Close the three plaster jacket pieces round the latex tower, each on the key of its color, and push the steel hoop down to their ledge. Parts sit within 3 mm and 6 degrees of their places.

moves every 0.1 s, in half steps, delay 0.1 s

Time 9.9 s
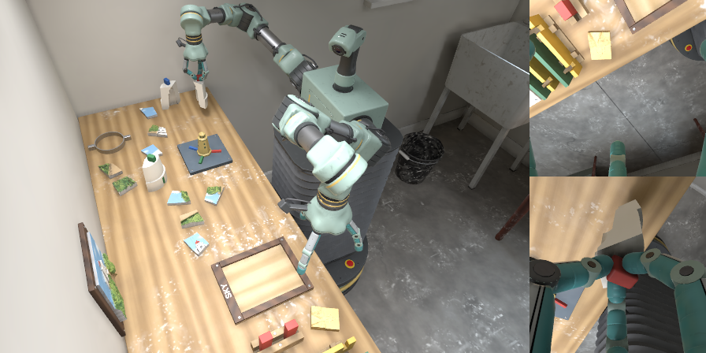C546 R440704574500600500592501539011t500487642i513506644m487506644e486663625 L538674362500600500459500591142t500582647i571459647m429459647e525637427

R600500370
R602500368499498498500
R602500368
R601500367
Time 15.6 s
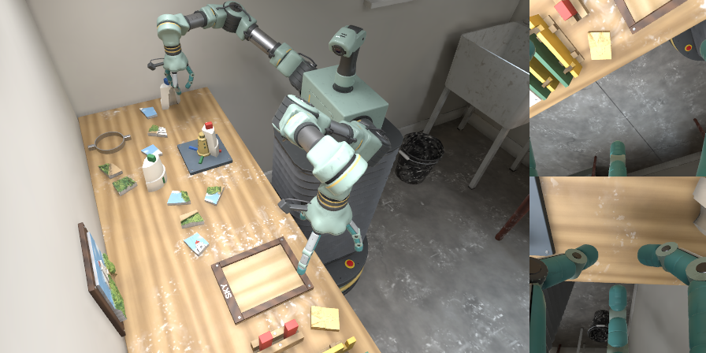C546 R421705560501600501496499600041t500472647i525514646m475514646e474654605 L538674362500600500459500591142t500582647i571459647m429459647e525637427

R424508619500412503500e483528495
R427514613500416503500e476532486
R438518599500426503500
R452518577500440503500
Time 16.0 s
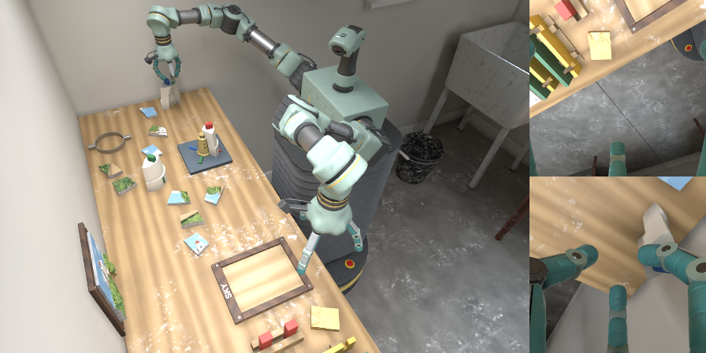C546 R407707582500600500446500584041t500472647i525514646m475514646e472659605 L538674362500600500459500591142t500582647i571459647m429459647e525637427

R472512548501460502500
hold
hold
hold
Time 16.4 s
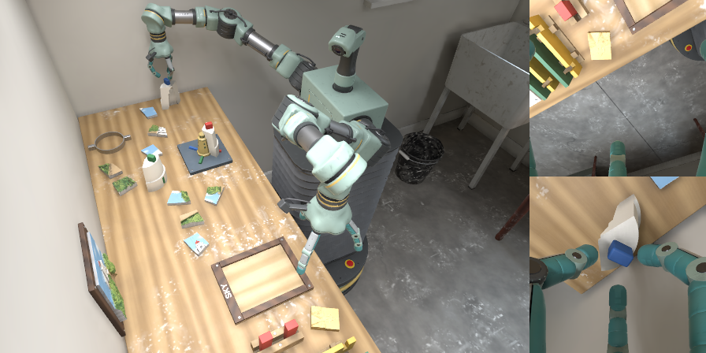C546 R401709590500600500429500571041t500472647i525514646m475514646e470660604 L538674362500600500459500591142t500582647i571459647m429459647e525637427

hold
hold
R503508497t500502499i499500500m501499500
R503520497t500510497i489494496m511493496
R504532499t500503500i498499500m502499500
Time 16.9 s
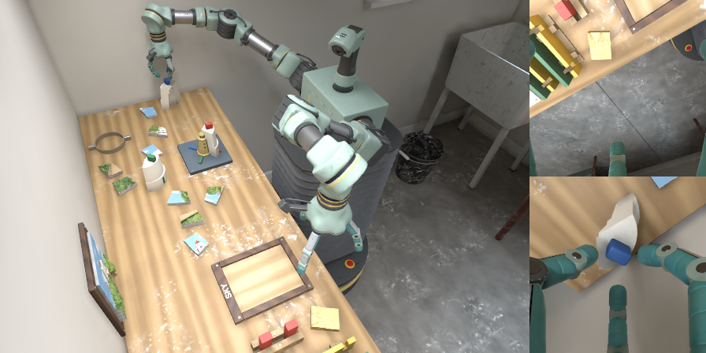C546 R401709590500600500428500570041t500472647i525514646m475514646e470660604 L538674362500600500459500591142t500582647i571459647m429459647e525637427

R506538498t500506499i493496498m507496498
R506534498t500514494i483490492m516491492
R506528498500498500500t500505501i497498502m504498502
R504516499t500505501i496498502m504498502
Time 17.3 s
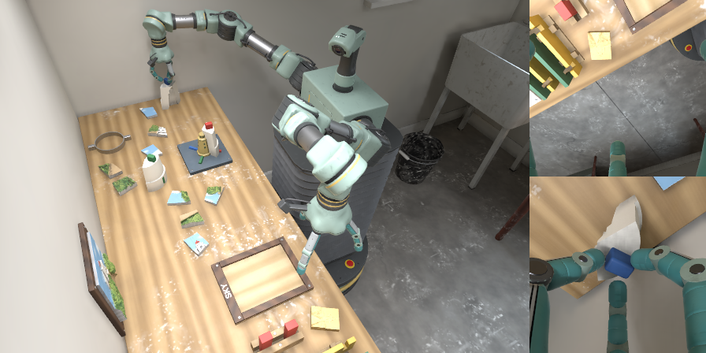C546 R401716590500600500429500570016t500484643i513508643m486508643e470664606 L538674362500600500459500591142t500582647i571459647m429459647e525637427

Rt500506498i491495496m510495496
Rt500518489i476487482m524486482
Rt500517488i476487481m524487481
Rt500515490i480490485m521489484
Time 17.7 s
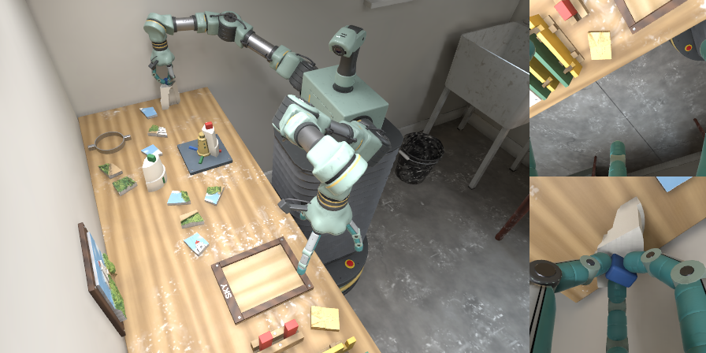C546 R402718589500600500428500569013t500486644i513506644m487506644e470665606 L538674362500600500459500591142t500582647i571459647m429459647e525637427

Rt500514492m521490486
R504496499i480491487
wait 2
R502476499
R503454495
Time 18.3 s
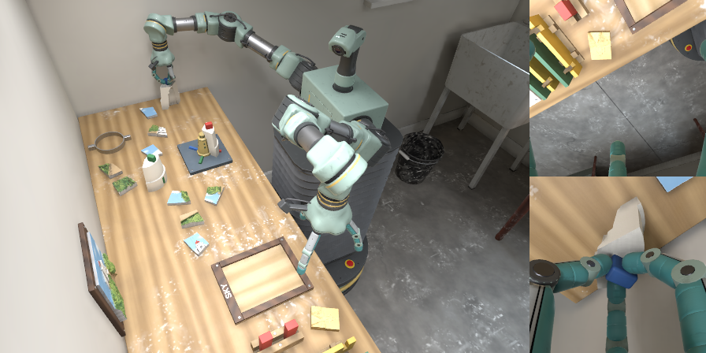C546 R402718590500600500428500569013t500486643i513506643m487506644e470665607 L538674362500600500459500591142t500582647i571459647m429459647e525637427

R510424477t500515491i478490485m522489484
R518410452t500518489i475488481m526487481
R529426415t500521487i472486478m529486477
R539454383t500522486i471485476m530485475
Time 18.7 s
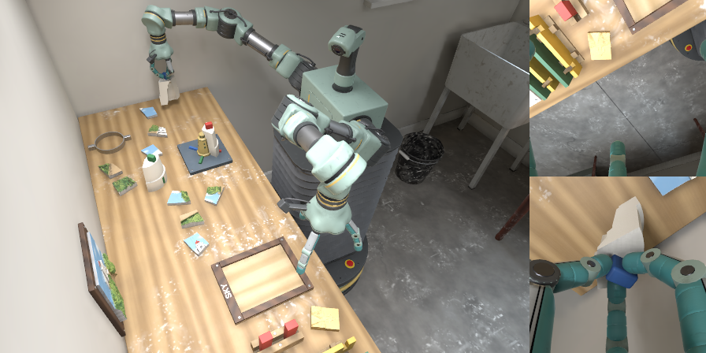C546 R403706584500600500428500569012t500486643i513506643m487506643e471658603 L538674362500600500459500591142t500582647i571459647m429459647e525637427

R544482361
R547496354t500521486
R547500351
R548500350
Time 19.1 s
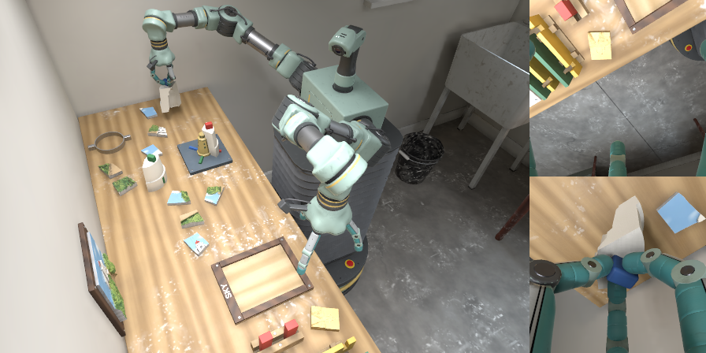C546 R410705561500600501428499569012t500487643i513506643m487507643e469656598 L538674362500600500459500591142t500582647i571459647m429459647e525637427

R548498350
R551498350
R557502354
R564504360
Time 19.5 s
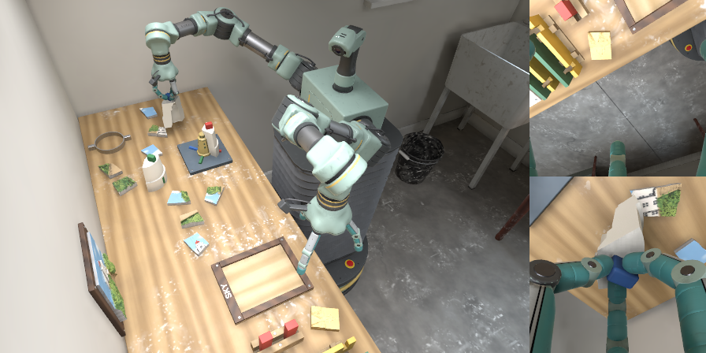C546 R416706540500600501428499569012t500487643i513506643m487507643e467655591 L538674362500600500459500591142t500582647i571459647m429459647e525637427

R581510380
R592512404
R588512434t500520487i470486476
R568508460
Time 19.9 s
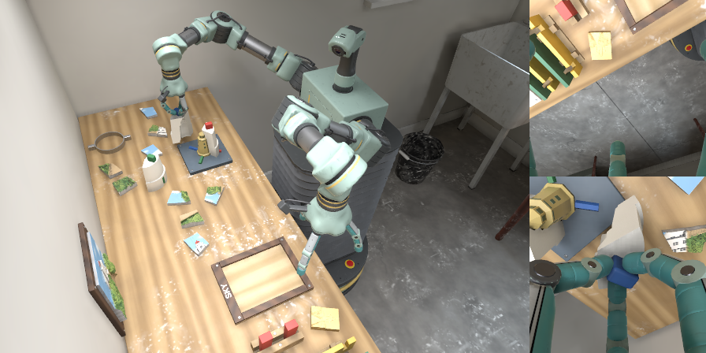C546 R428708521500600501428499569012t500487643i513506643m487507643e464654582 L538674362500600500459500591142t500582647i571459647m429459647e525637427

R542502482
R521500494
hold
hold
